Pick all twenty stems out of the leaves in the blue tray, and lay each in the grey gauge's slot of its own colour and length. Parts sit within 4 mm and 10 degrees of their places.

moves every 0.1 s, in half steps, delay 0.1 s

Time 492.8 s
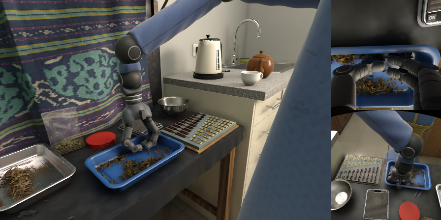C520 R476596404510599487577500563003t500486659i515512659m485513660e557455443

R496500456i500501502
R496500456
R497502455i500501502
R497502455
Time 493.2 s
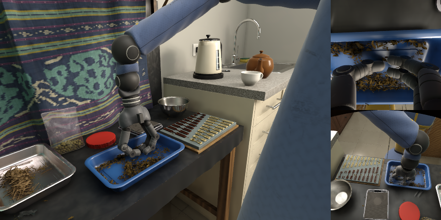C520 R475596395510599487577500563004t500486659i515512660m485513660e554456441

R498502458i500502502
R499502466498500499500
R499500476
R495502491i500503502
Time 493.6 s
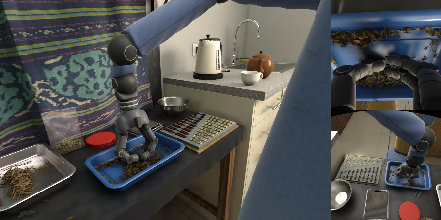C520 R475596387510599487577500563003t500486659i515512660m485513660e551456440

R489502504
R491502508
R496498505
R499482502500502500500
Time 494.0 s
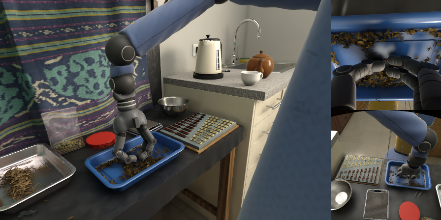C520 R473596387511599487577500563004t500486659i515513660m485513660e550457439

R498464499502510501500
R498462499503540502500i500499500
R498474499508572503500i500499499e537514524
R498486499509590502500i500498499e534522524
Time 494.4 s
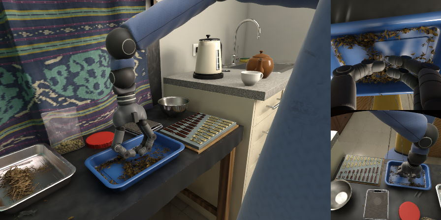C520 R473591388508599487585500553005t500486659i515514661m485513660e554455441

R495488496510594503500i500499499e525526520
R497490498510594500500e516520512
R497490498511594499500e503516505
R495490496511594496500
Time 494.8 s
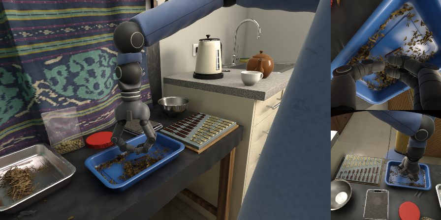C520 R472588388499600491599500489004t500486659i515513660m485513660e559459445

R494490498509592495500
R496492499508576496500
R497494498505554497500
R500496497502530497500
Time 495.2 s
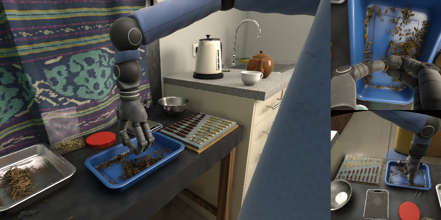C520 R471587388498600499573500432004t500486659i515513660m485513660e557462444

R500498497501512498500
hold
hold
hold
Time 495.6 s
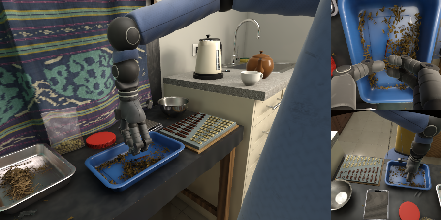C520 R471586388499600500563500422004t500486659i515513660m485513660e556463444

hold
R509508507501508498500
R519520515501516498500
R524536519500518500500e520528516
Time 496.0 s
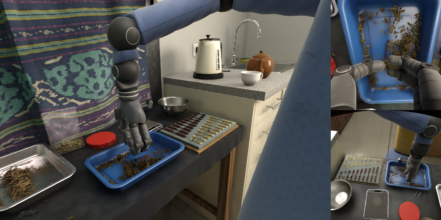C520 R471586388499600500563500422004t500486659i515513660m485513660e556463444

R522546514500516500500e516534515
R512540507e510528510
R503524500
R498510499
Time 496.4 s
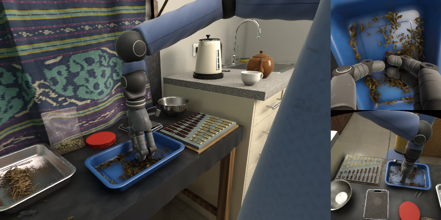C520 R476596392500600500553500415004t500486659i515513660m485513660e559469447

hold
R501502498
Rt500504500i500496500m500496500
Rt500505500i500495500m500495500
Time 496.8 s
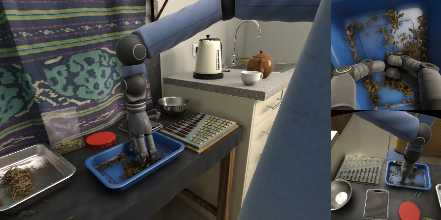C520 R476597392500600500553500415004t500486659i515512660m485513660e559470447

Rt500505500i500495500m500495500
Rt500504500i500495500m500495500
Rt500501499i500499499m500499499
Rt500503497i500497498m500497498
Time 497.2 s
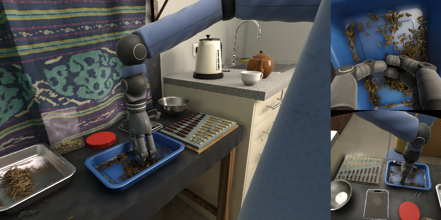C520 R476597392500600500553500415000t500490659i515509661m485509661e559470447

Rt500505496i500495497m500495497
Rt500505497
hold
hold
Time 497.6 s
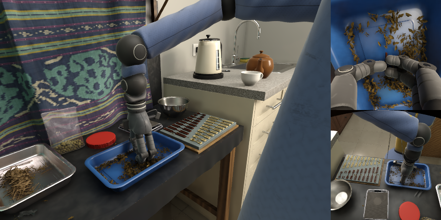C520 R476597392500600500553500415000t500490659i515509660m485509660e559470447

hold
hold
R498482499i500496498m500496498
R502464501500502500500t500504498
R510442510500508500500
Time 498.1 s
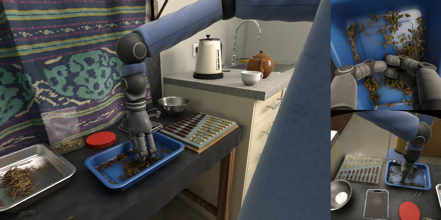C520 R476595393500600500553500415000t500490659i515509660m485509660e559469447

R523434526500514500500i500497498m500497498e540434504
R545448556502528501500t500503498e565426511
R564470583502542501500i500497499m500497499e593458524
R576484595500548500500e608492534
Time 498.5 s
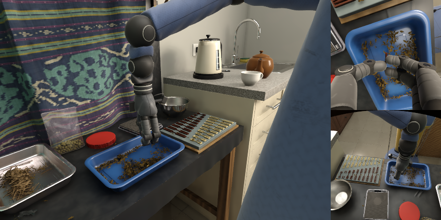C520 R483584401499600501539501408000t500490659i515509660m485509660e568457448

R575486599500550500500e608504531
R574488597501550498500e606504527
R574492594501548498500e602508522
R574494597503548500500e599508517
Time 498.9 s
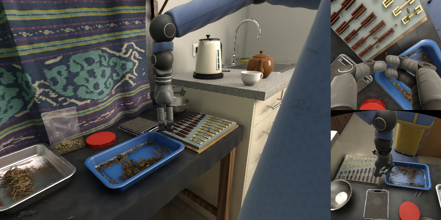C520 R499582422499600501503501400000t500490659i515508661m485508661e591456455

R574496597504548498500
R574500597504548498500
R574504597501550498500
R576508598501550498500e588518505
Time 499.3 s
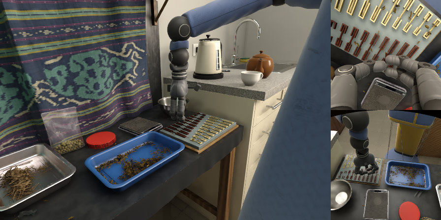C520 R515582443500600502468502405000t500490659i515508661m485508661e612458458

R574510596503548500500e576514501
R569508587504544498500
R562508577502540497500
R544506557501530498500
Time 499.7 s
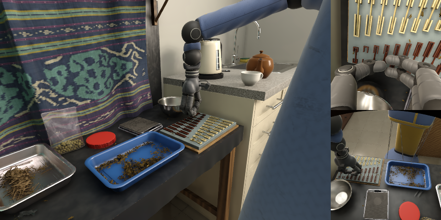C520 R531584463502600502438503421000t500490659i515508661m485508661e629461458

R527502537503518500500
R513498516503508500500
hold
hold
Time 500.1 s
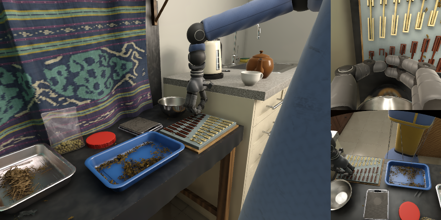C520 R536585471502600503429503429000t500490659i515508661m485508661e636463458

R498498499501500498500
hold
R502502504
R507508508
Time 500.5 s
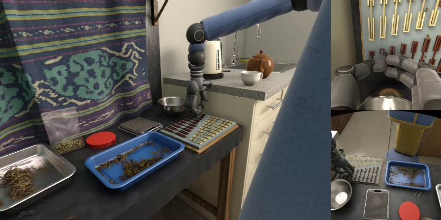C520 R536586471503600503429504430000t500490659i515508661m485508661e635463458

R508518509
R507522508e503514502
R503518505e499510502
R500508500
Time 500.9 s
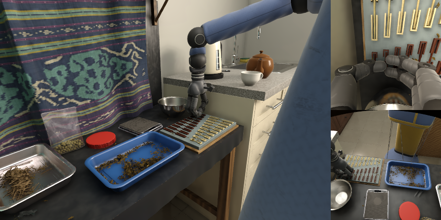C520 R538589473503600503429504430000t500490659i515508661m485508661e636465458

hold
R498498496
hold
hold
